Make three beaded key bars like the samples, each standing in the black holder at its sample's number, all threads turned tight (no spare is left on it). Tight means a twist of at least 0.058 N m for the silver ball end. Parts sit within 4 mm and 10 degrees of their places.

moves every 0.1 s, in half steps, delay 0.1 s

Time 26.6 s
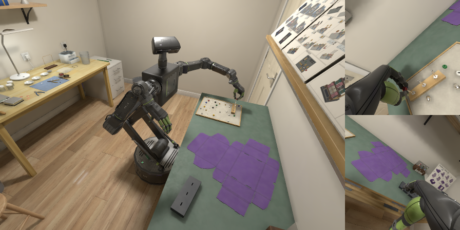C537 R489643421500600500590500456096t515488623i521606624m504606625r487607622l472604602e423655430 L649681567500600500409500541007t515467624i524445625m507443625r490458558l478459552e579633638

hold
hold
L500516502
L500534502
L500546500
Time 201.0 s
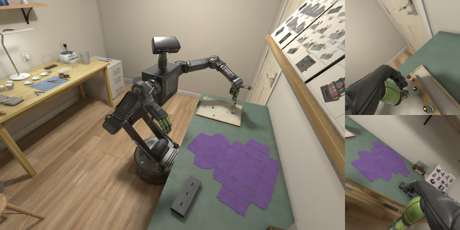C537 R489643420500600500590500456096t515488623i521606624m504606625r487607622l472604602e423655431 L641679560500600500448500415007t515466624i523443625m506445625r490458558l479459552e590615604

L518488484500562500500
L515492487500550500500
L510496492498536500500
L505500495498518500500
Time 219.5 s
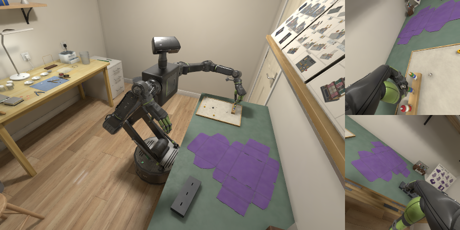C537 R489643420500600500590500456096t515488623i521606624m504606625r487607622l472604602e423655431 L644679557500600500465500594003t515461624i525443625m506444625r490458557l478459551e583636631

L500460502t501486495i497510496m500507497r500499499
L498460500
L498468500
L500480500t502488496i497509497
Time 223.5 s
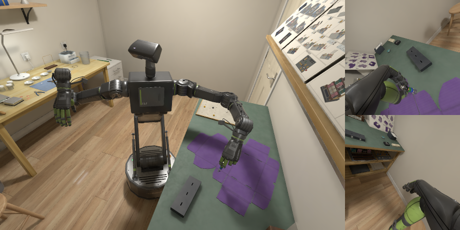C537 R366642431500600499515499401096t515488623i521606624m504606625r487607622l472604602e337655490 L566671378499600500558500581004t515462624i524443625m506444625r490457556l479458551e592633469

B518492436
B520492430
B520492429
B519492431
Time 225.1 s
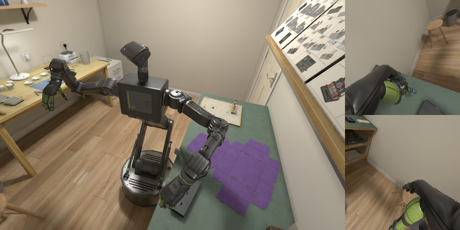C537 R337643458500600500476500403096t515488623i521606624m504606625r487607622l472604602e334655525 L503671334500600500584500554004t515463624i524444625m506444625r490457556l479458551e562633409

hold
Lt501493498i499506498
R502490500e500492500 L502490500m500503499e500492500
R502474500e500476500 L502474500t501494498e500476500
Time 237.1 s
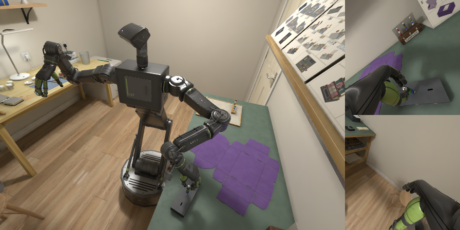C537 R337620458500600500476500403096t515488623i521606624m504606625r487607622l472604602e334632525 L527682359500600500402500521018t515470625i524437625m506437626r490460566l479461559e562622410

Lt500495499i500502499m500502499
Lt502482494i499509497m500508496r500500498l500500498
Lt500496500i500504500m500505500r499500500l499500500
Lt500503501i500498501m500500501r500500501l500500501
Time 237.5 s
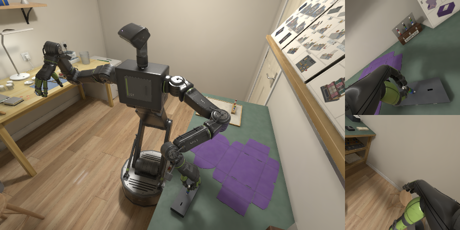C537 R337620458500600500476500403096t515488623i521606624m504606625r487607622l472604602e334632525 L527683359501600500402501521009t515465624i524440625m506441625r490460565l478461559e562622410

Lt501487495i499505498m500505498r500500499l500500499
Lt504471487i498512495m499511494r500500497l501500497
L502498500500524500500t502480492i498509497m499508496
L502498498500570500500t502484494m500506497r500500497l501499497
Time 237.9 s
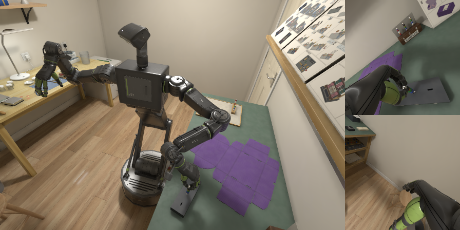C537 R337620458500600500476500403096t515488623i521606624m504606625r487607622l472604602e334632525 L527683359501600500404501527005t515461623i524440625m506443623r490460563l479461557e563621411

L504498499500602500500t502483493i498510496m500506497r500500497
L504500501500614500500t502481492i499511496m500507497l501499498
L504500501500616500500t502477490i498514495m500509496r500500497l500500498
L502500500502616500500l500500498
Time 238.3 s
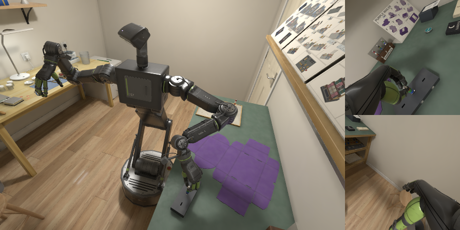C537 R337620459500600499476500403096t515488623i521606624m504606625r487607622l472604602e334632525 L527682359500600500461500592004t515461623i524440625m506443623r490460559l479460554e576617426

L500500500500608500500t502478490r500499497l500500498
L500500500500592500500t502481492i498513495m499508497l500499498
L500502502500582500500t501483493i498512496m499507497
L500502500500576502500t501484494i498511496m500506497r500499499l500499499
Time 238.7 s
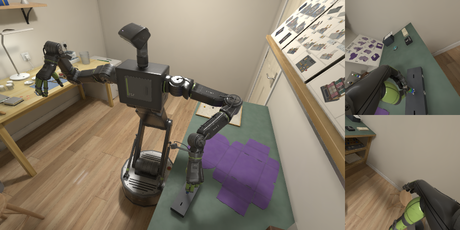C537 R337620459500600499476500403096t515488623i521606624m504606625r487607622l472604602e334632525 L527682359501600500527500596004t515461623i524440625m506444624r490459557l478459552e583614437

L500502500500570502500t501486495m500504498
L500502500500566500500t501487496i498510497r500498499
L502502500502564500500t501488496i499509497m500503499
L502502500502566500500
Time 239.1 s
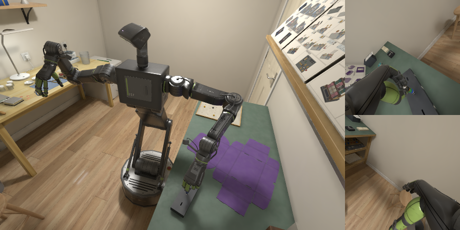C537 R337620459500600499476500403096t515488623i521606624m504606625r487607622l472604602e334632525 L527682359500600500564500577005t515462623i524440625m506444624r490457556l478459551e583613438

L500504502502570500500t501489496i499508497m500502499r499499500e488504473
L498502502500572500500t501491496i498507497
L500502502500582500500t501491497i498506498
L500502502502598498500
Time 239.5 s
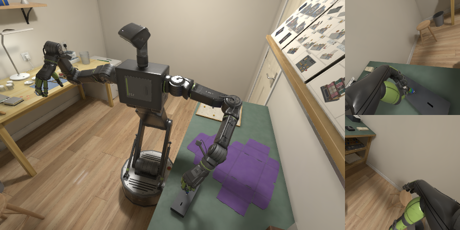C537 R337620459500600499476500403096t515488623i521606624m504606625r487607622l472604602e334632525 L527682359500600499594500534005t515462623i524440625m506443624r490457556l478459551e580615431

L500502502502608498500t501485495i498509497m500504499e444514418
L498502502502614498500t501484494i498510496m500504498
L500502502502618498500
L499502504502618498500t502486495i499510497m500504499
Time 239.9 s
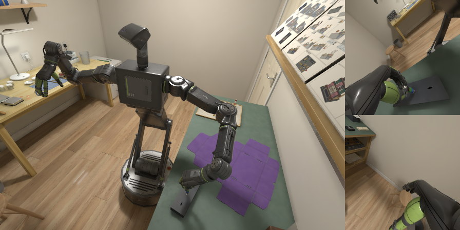C537 R337620458500600500476500403096t515488623i521606624m504606625r487607622l472604602e334632525 L527682358499600499584500445005t515462623i523440625m506443624r490457556l478459551e567618414

L499500504502592498500
L501500504502546498500
hold
Lt501489496i498507498m500501499
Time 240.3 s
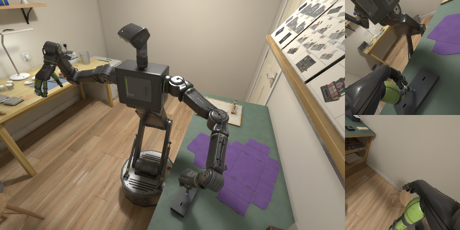C537 R337620458500600500476500403096t515488623i521606624m504606625r487607622l472604602e334632525 L527682359499600499563500423005t515462623i524441625m506444624r490457556l478459551e558620407

Lt501491497i498506498
L502502502501476496500t500495499i499503499m500501500
L502502502500430498500t500499500i501500500m500501500e547490537
L503500503500398500500t500502500i501498500m500498500
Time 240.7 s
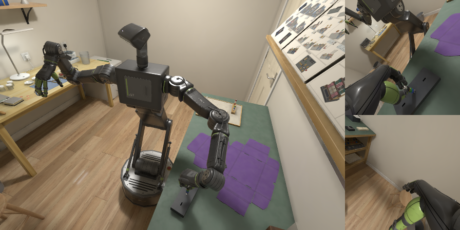C537 R337620458500600500476500403096t515488623i521606624m504606625r487607622l472604602e334632525 L527682358500600499585500447007t514464624i524440625m506443624r490457556l478459551e562619410

L503500503500386500500t501503500i500496500m500496500
L502500502500384500500
L500498502500384500500
L499498504500396502500t500502500i500501500m500498501r500502503l500500502
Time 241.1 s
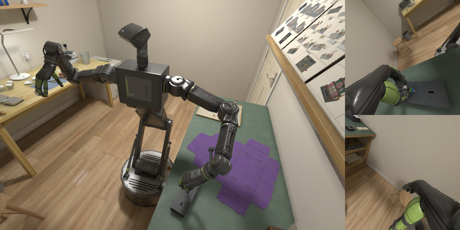C537 R338620458500600500476500403096t515488623i521606624m504606625r487607622l472604602e334632525 L527683358501600500597499526013t515467624i524436625m506440624r490457556l478459551e577616427

L497496503499412504500t500502500i500501500m500498501r500501503l500501503
L497498503500422502500t500502500r500502506l501503504
L500498502498430500500t500502500m500498500r500501505l501502505
L500498500498434500500i500499500r500500504l500500503
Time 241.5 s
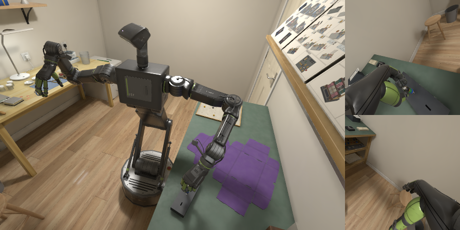C537 R337620458500600500476500403096t515488623i521606624m504606625r487607622l472604602e334632525 L527683359501600500568500573017t515469624i524437625m506437625r490459563l479461557e583614436

L500498500500434502500r500500502l500499503
L500498500500436502500r500500502l501500502
L500498500500432500500l501500501
L500498498498426500500l500500501
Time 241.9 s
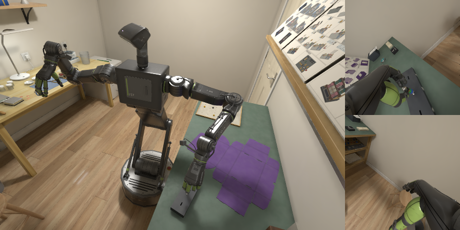C537 R337620459500600500476500403096t515488623i521606624m504606625r487607622l472604602e334632525 L527683359500600501532499595018t515469624i524436625m506436625r490459565l479461559e583613438

L500496498498422500500r500501501l500500501
L500498498498414500500
L500498498500398500500
L500498498500388502500e449522423
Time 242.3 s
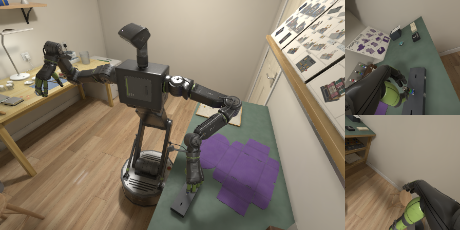C537 R337620459500600500476500403096t515488623i521606624m504606625r487607622l472604602e334632525 L527683359499600500460499591018t515469624i524436625m506436625r490460566l478461560e579617430

L502498498500384500500
L502498498500384498500e430516417
L502500502502384500500
L500498502500408498500
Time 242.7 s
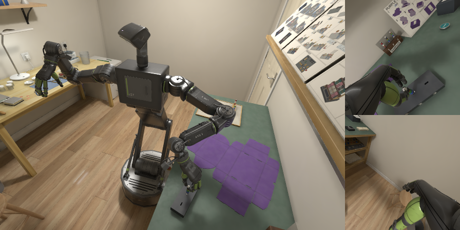C537 R337620458500600500476500403096t515488623i521606624m504606625r487607622l472604602e334632525 L527682358499600499408500540018t515469624i524436625m506436625r490460566l478461560e566621414

L499500504502454498500
hold
hold
hold
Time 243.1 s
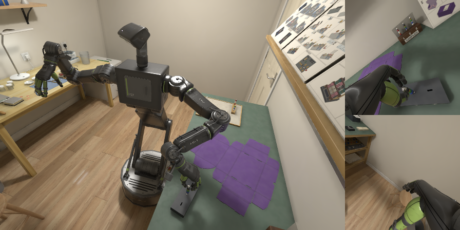C537 R337620458500600500476500403096t515488623i521606624m504606625r487607622l472604602e334632525 L527682359500600500402500521018t515469624i524436625m506436625r490460566l478461560e562623411

hold
Lt500496500i500504500m501504500
hold
Li500505500m500505500
Lt500497499i499502499m500502499
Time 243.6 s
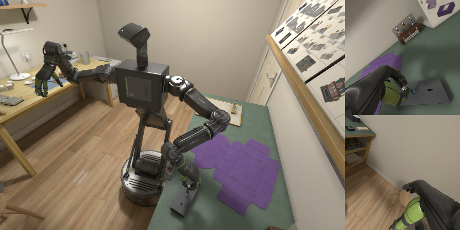C537 R337620458500600500476500403096t515488623i521606624m504606625r487607622l472604602e334632525 L527683359500600500402500521011t515466624i524440625m507440625r490460566l478461560e562623411

Lt501485495i498507498m499507497r500500498l501500498
Lt502479492i498509496m499509495r500500497
L502498500500508500500t502482493i499508497r500500497l501500497
L502500500500546500500t502484494i499508497m500509496r500500497
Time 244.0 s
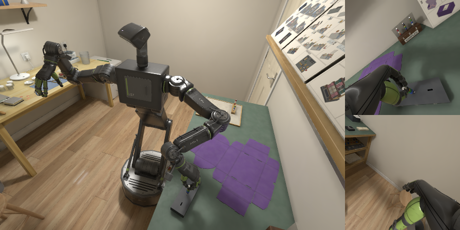C537 R337620458500600500476500403096t515488623i521606624m504606625r487607622l472604602e334632525 L527682359500600500403500523005t515462623i523444624m506441624r490460563l479461558e562622411

L502500502500588500500t501485495i499506498r500500497l501500497e553476547
L501500504500610500500t501484494i499507498r500500497
L502500502500616500500t501483493m500509496r500500497l500500498
L502500502500616500500t500483493i498508497m499510496r500499497l500500498
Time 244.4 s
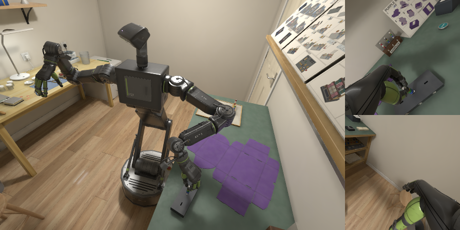C537 R337620458500600500476500403096t515488623i521606624m504606625r487607622l472604602e334632525 L527682359500600500434500575004t516462623i524444624m506442624r490460560l479461555e574618423

L502502502500614500500
L502502502500600500500t500486495i498506498m500509497r500499498l500499498
L502502500500584500500t500487495i499505498m500508496r500499498
L500502500502578500500t499488496m500507497
